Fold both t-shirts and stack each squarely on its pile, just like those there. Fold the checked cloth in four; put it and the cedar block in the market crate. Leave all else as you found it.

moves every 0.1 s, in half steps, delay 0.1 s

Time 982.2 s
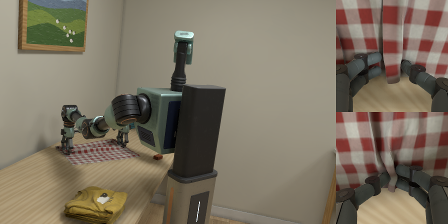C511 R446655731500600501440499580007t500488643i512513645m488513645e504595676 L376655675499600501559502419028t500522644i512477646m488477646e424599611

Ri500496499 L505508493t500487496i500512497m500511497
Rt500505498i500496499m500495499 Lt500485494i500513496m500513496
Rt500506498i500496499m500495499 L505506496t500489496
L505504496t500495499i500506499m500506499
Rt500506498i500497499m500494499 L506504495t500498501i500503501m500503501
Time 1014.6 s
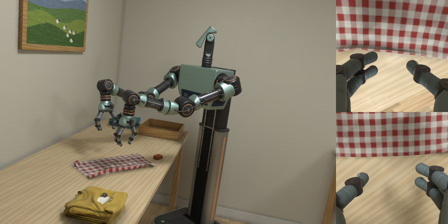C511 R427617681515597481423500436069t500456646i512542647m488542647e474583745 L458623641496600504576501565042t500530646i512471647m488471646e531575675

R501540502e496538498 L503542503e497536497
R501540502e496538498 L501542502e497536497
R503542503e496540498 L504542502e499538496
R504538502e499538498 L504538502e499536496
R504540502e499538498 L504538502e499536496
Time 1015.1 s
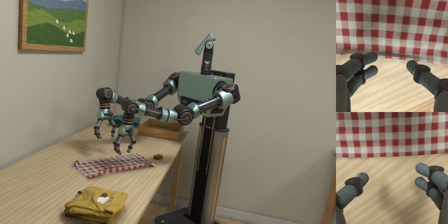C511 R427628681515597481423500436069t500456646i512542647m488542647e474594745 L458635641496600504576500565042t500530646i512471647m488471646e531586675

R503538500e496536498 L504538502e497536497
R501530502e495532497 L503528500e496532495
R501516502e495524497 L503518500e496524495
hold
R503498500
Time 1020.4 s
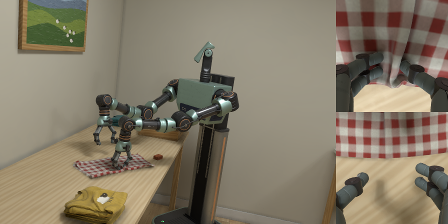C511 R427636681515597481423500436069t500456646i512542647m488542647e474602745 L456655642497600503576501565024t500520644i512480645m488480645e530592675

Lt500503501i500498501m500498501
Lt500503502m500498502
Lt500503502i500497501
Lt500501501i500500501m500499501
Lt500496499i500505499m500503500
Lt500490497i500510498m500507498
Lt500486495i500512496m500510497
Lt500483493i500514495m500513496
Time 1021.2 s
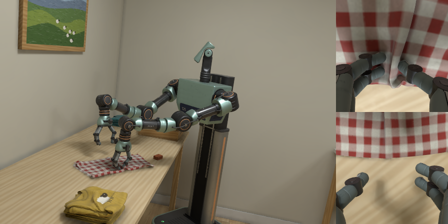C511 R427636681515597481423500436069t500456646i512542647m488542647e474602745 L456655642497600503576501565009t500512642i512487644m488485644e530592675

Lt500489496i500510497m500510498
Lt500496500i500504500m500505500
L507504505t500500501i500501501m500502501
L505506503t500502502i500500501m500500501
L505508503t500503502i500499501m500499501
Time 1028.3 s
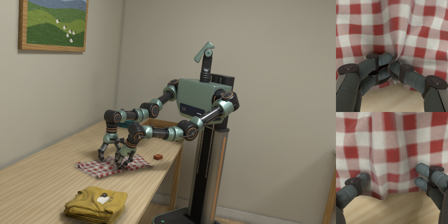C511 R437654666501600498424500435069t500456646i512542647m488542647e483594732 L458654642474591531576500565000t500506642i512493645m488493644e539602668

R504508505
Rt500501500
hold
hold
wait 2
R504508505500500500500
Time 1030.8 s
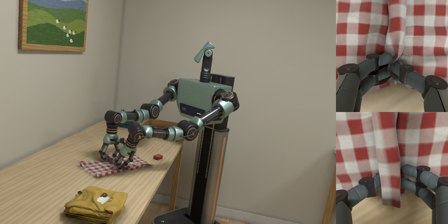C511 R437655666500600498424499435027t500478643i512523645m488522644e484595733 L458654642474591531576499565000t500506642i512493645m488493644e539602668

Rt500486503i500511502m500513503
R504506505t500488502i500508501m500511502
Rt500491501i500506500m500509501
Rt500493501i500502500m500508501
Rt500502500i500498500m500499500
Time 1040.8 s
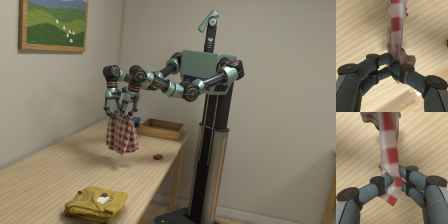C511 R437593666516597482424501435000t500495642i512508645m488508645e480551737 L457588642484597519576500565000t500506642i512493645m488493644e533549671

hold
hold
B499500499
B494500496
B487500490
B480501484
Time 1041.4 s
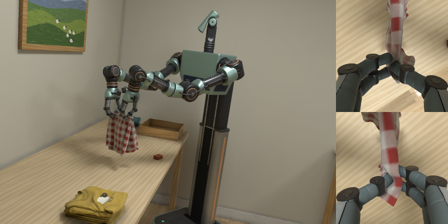C511 R437594669516597482423501436000t500495642i512508645m488508645e481551739 L457588644485597519577499564000t500506642i512493645m488493644e534549673

L508492509498500501500 B472501478
B465501472
B458501466
B454502462
B448503458
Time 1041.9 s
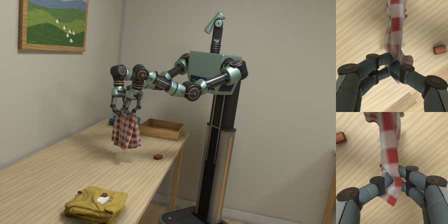C511 R444593695514597480417501445000t500495642i512508645m488508645e494551760 L461587669486597520583500556000t500506642i512493645m488493644e540550689

B442504453
B438504450
B434504446
L507496502 B431504444
B427504441
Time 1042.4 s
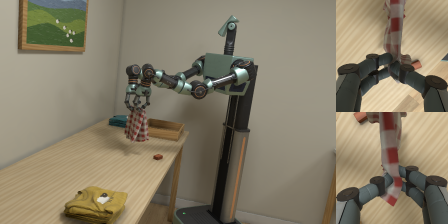C511 R461593738510597478408501461000t500495642i512508645m488508645e523551793 L473587709490597522592500539000t500506642i512493645m488493644e555550715

B424505439
B424505439
B423506438
B424505439
B425505439
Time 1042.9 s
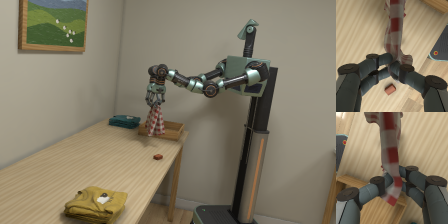C511 R489593781506597476402501480000t500495642i512508645m488508645e555551819 L495587750495597524598500520000t500506642i512493645m488493644e573550736

B428505441
Lm500514494 B429505442
B431504444
B435504447
Li500517492 B440504452
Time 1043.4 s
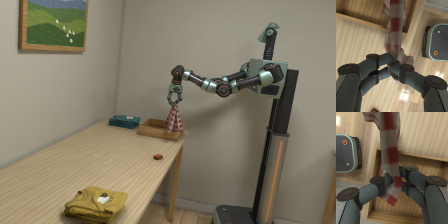C511 R525593818501597476400501500000t500495642i512508645m488508645e599551842 L525588787500597524600500500000t500506642i512493645m488493644e599549758

Lt500482489 B445503455
B450502459
B457502465
B462502469
B469501475
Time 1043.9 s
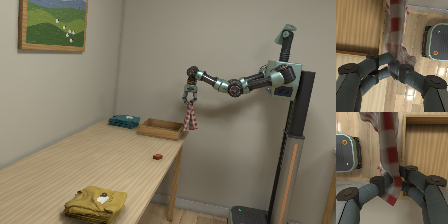C511 R559593841497597476401501516000t500495642i512508645m488508645e639550854 L553588810504597524599500484000t500506642i512493645m488493644e624549771

B476500481
B483500487
B491500492
hold
hold
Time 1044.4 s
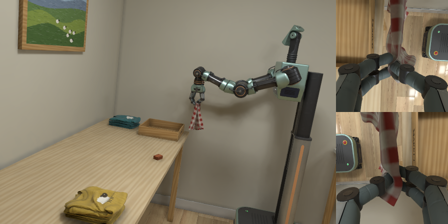C511 R569593847495597476402500521000t500495642i512508645m488508645e649550856 L562587816505597524598500479000t500506642i512493645m488493644e631549774

hold
hold
hold
hold
hold
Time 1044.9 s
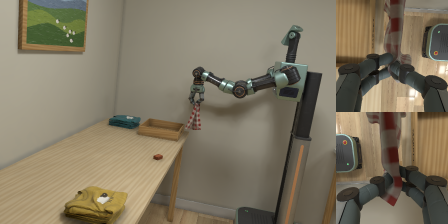C511 R568593847496597476402501521000t500495642i512508645m488508645e650551856 L561587816505597524598500480000t500506642i512493645m488493644e631550774

hold
hold
hold
hold
hold
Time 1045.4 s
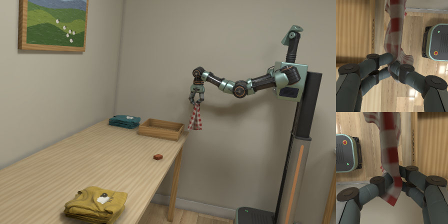C511 R568593847496597476402501521000t500495642i512508645m488509645e649551856 L561588816505597524598500480000t500506642i512493645m488493644e631550774

hold
hold
hold
hold
R504502499 L504504499
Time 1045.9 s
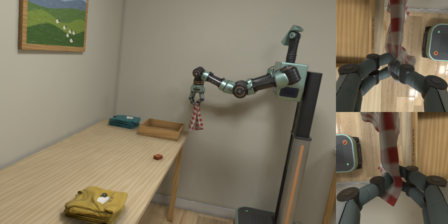C511 R568593847496597476402501521000t500495642i512508645m488509645e649551856 L561588816505597524598500480000t500506642i512493645m488493644e631550774

R504514499e497510503 L504514499e497512500
R504530499e497528503 L504530499e496528498
R503544500e497538503 L503544500e496538498
R502552499e497540503 L502552499e496540498
R503552500e497540503 L502550499e499540498
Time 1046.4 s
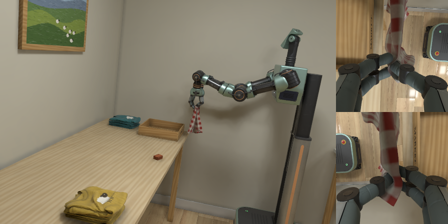C511 R568602846496597476402501521000t500495642i512508645m488509645e650559856 L561597816505597524598500480000t500506642i512493645m488493644e631558774

R504546499e497540503 L504546499e497540500
R504540499e497538503 L504542499e497538500
R504540499e497538503 L504542499e497538500
R503540500e497536503 L504540499e496536498
R503538500e497534503 L504536499e496536498
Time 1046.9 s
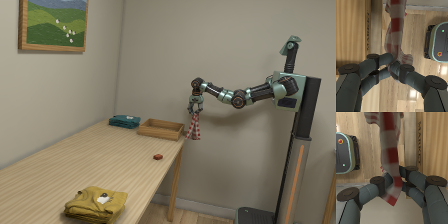C511 R568614846496597476402501521000t500495642i512508645m488509645e650571856 L561609816505597524598500480000t500506642i512493645m488493644e631570774

R503536500e497534503 L504536499e496536498
R504540499e497536503 L503540497e496536498
R504538499e497536503 L502540499e496536498
R504530499e496534501 L502530499e494532499
R503518500e494526502 L504520499e494524499
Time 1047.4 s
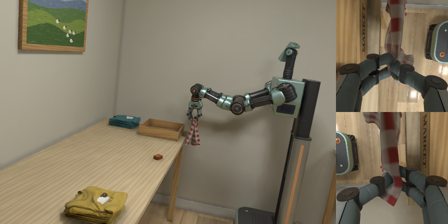C511 R568625846496597476402501521000t500495642i512508645m488509645e650582856 L561619816505597524598500480000t500506642i512493645m488493644e631580774

R503506500
hold
R504498499
hold
hold
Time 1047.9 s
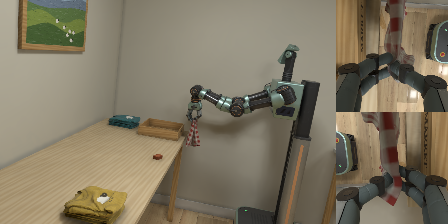C511 R568625846496597476402501521000t500495642i512508645m488509645e649583856 L561620816505597524598500480000t500506642i512493645m488493644e631582774

hold
hold
B506500500
B516500500
B528500500
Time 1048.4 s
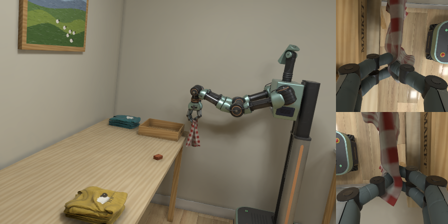C511 R567625847495597476402500521000t500495642i512508645m488509645e647583857 L560619816504597524598501480000t500506642i512493645m488493644e628582774

L493504501 B539500500
B548500500
B553500500
B555500500
B553500500
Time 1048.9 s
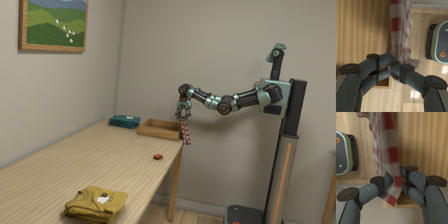C511 R542626852496597476402501521000t500495642i512508645m488508645e623583862 L535620822505597524598500480000t500506642i512493645m488493644e605582779

B546500500
B538500500
B527500499
B515500499
hold
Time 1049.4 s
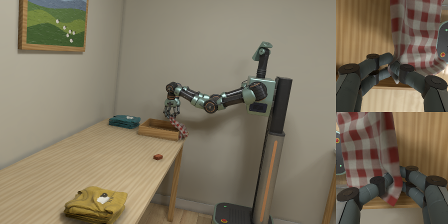C511 R524626856496597476402501521000t500495642i512508645m488508645e606584866 L517620826505597524598500479000t500506642i512493645m488493644e588582783

hold
hold
hold
hold
hold
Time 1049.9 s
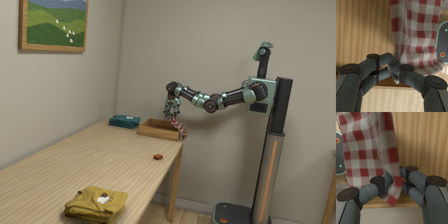C511 R525625856495597476402500521000t500495642i512508645m488508645e606583866 L518620825505597524598500479000t500506642i512493645m488493644e588582783

hold
hold
hold
hold
hold
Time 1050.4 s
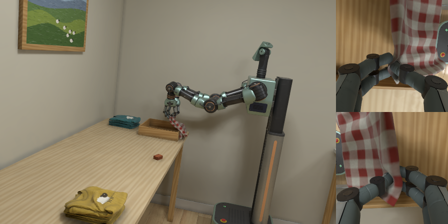C511 R525626856496597476402501521000t500495642i512508645m488508645e606583866 L518620826505597524598500479000t500506642i512493645m488493644e588582783

hold
hold
hold
hold
hold
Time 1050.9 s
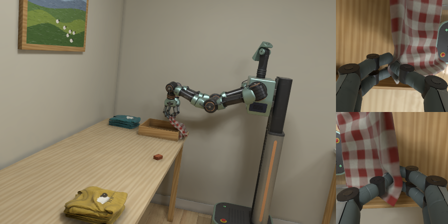C511 R525626856496597476402501521000t500495642i512508645m488508645e606583866 L518620826505597524598500479000t500506642i512493645m488493644e588582783

hold
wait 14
R504502499 L503502497
R504506499 L502510499500502500500
R504514499 L502518499
R504520499 L503524500500504500500
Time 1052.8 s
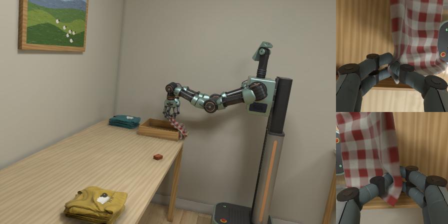C511 R525627856496597476402501521000t500495642i512508645m488509645e607584866 L518622826505597524598500479000t500506642i512493645m488493644e588582783

R506526501502500499500 L503530497498504501500
R506526501 L502534499498504501500
R506528498 L502536499500504500500
R506530498 L502534499501504502500
R506530498499500498500 L502536499500506503500
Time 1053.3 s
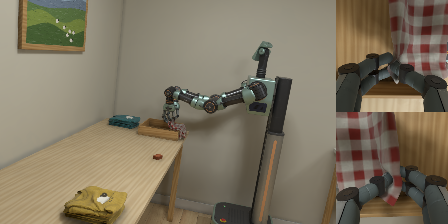C511 R526635856496597477402501521000t500495642i512508645m488509645e608586865 L517631826506597523597500475000t500506642i512493645m488493644e588584782

R506528501 L502536499
R506528501502500499500 L500536500498504501500
R507528499 L502534499500506500500
R506526498 L502534499500506500500
R506528498500502500500 L503534497
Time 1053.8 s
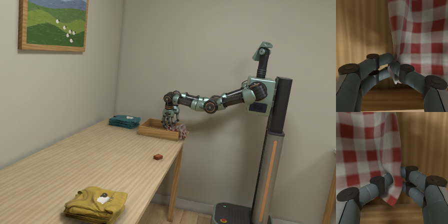C511 R526642856498597477402503521000t500495642i512508645m488508645e608586866 L517640826506597522596501471000t500506642i512493645m488493644e588583782

R506526501 L502532499500504503500
R506522501500500500500 L502526499500504503500
R506516501 L503520497
R504510499 L503512497500502500500
R504504499 L504504499
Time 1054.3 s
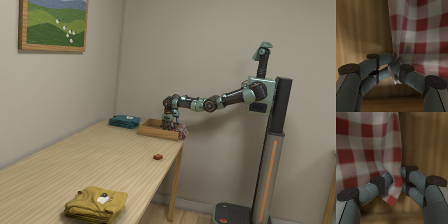C511 R527649856498597477402503521000t500495642i512508645m488508645e608587866 L516649826506597522595501468000t500506642i512493645m488493644e586580782

L504498499
hold
hold
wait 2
L507496499
hold
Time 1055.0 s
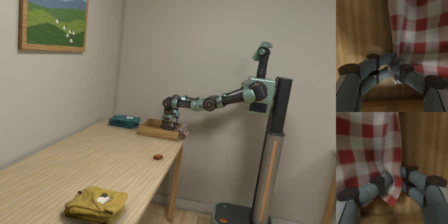C511 R527649856498597477402503521000t500495642i512508645m488509645e608587866 L516649826507597522595501467000t500506642i512493645m488493644e585579782

hold
hold
hold
B502500500
B510500500
B523500500
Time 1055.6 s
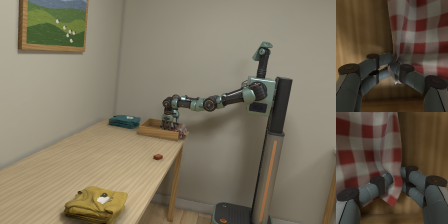C511 R527649856498597477402503521000t500495642i512508645m488509645e608587866 L516649826506597522594501467000t500506642i512493645m488493644e586580782

L500500497 B537500500
R494504502500500497500 B546500500
B549500500
B547500500
B543500500
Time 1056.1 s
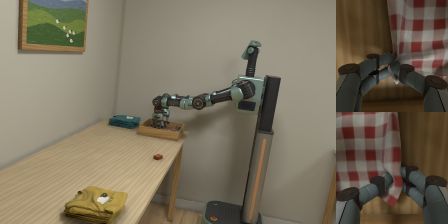C511 R505650860499597477402504521000t500495642i512508645m488508645e589585870 L495649830507597522595501467000t500506642i512493645m488493644e568579786

B532500500
B517500500
hold
hold
hold
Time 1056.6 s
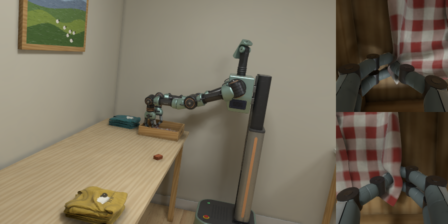C511 R495650863499597477402504521000t500495642i512508645m488508645e576586873 L485649833507597522594501467000t500506642i512493645m488493644e555581789

hold
hold
hold
hold
hold
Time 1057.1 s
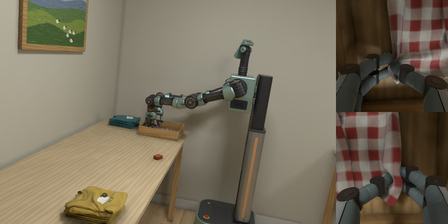C511 R495649863499597477402504521000t500495642i512508645m488508645e576585873 L485649833507597522595501467000t500506642i512493645m488493644e555580789

hold
hold
hold
R506494501 L506492498
R510488500 L510486497
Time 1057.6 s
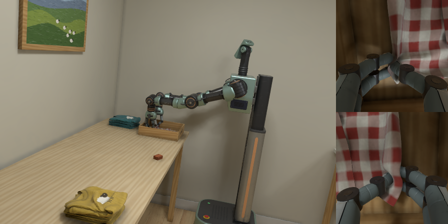C511 R495649863499597477402503521000t500495642i512508645m488508645e576586873 L485648832507597522594501467000t500506642i512493645m488493644e555580789

R513482497 L515480496
R515478496 L516476495499498498500
R517476496499500498500 L519472495500498497500
R517474496 L519470495
R516474497 L517472496500500497500
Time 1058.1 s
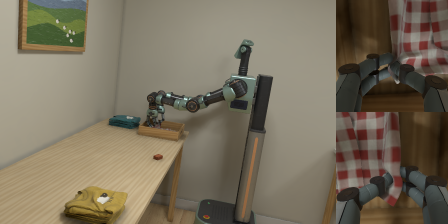C511 R499644862499597477402504521000t500495642i512508645m488508645e579591871 L489643832507597522595500468000t500506642i512493645m488493644e559588789

R516474497 L517472496m500514493
R517474496 L517470496499498498500
R517474496499500498500 L517472496499498498500
R516474497 L516472497500500497500
R514478499 L515474496500500497500
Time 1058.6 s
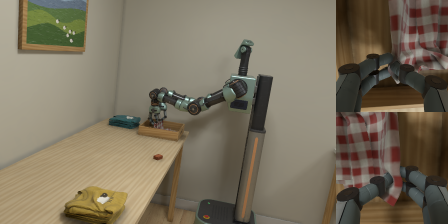C511 R502638861499597476402505521000t500495642i512508645m488508645e581594870 L492636831509597522595498469000t500506642i512493645m488493644e561590789

R512482498 L512478496
R510486500 L510484497
hold
R504496499
hold
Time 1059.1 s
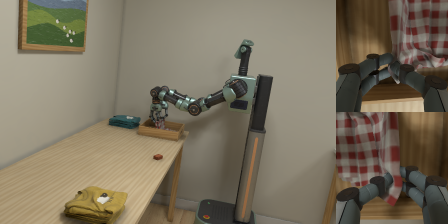C511 R504635861500597476402505521000t500495642i512508645m488508645e582595869 L494633830509597522595498469000t500506642i512493645m488493644e562591790

hold
hold
hold
L502498499
L500498500
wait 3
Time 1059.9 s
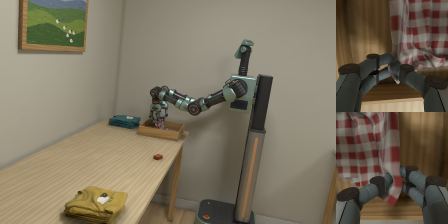C511 R504635861500597476402505521000t500495642i512508645m488508645e582595869 L494633830510597522595497469000t500506642i512493645m488493644e562591790

B496500500
B483500500
B467500500
B454500500
B452500500
B458500500
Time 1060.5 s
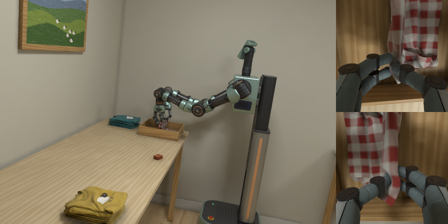C511 R514636859500597476402505521000t500495642i512508645m488508645e593595866 L504633828510597522595497469000t500506642i512493645m488493644e573591787

B474500500
hold
hold
hold
hold
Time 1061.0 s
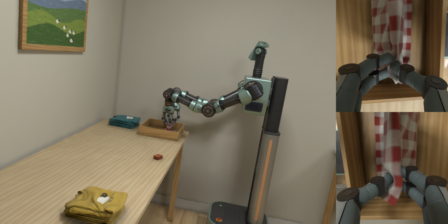C511 R525636856500597476402505521000t500495642i512508645m488508645e604594864 L515634826510597522595497469000t500506642i512493645m488493644e583590785

hold
hold
hold
hold
L499500498
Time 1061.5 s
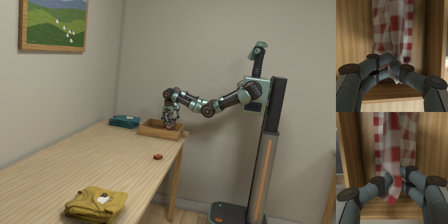C511 R526635856499597476402505521000t500495642i512508645m488508645e604595864 L516633825509597522595498469000t500506642i512493645m488493644e584591785

hold
L504496499
hold
R503490500e497486503 L503490500e497486500
R502474499e497470503 L502474499e496470498
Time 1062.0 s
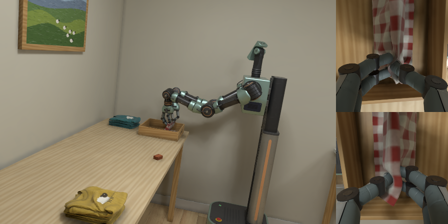C511 R526635856500597476402505521000t500495642i512508645m488508645e604594864 L516633825510597522595497469000t500506642i512493645m488493644e584590785

R502456499e497456503 L502456499e496454498
R504446499e496450501 L504446499e494450499
R504446499e495450504 L504446499e496450501
R503456500e497452503 L504456499e496452498
R500468500e498458504 L502468499e496458498
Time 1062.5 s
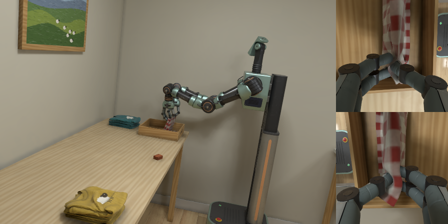C511 R526625856500597476402505521000t500495642i512508645m488508645e604586864 L516623825509597522595498469000t500506642i512493645m488493644e584582785

hold
hold
hold
hold
hold
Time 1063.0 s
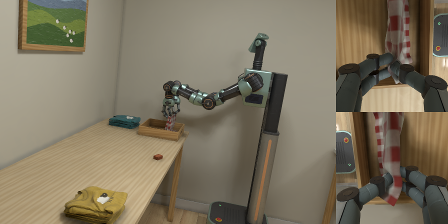C511 R526622856500597476402505521000t500495642i512508645m488508645e604581864 L516619825510597522595497469000t500506642i512493645m488493644e584577785

hold
R504498499
R503498500 L503498500
R500500500501500502500 L500500500501500502500
R494500502501500504500 L496500501501500504500
R491502502501500507500 L493500501501498507500
R488504504502500509500 L490502503502498509500
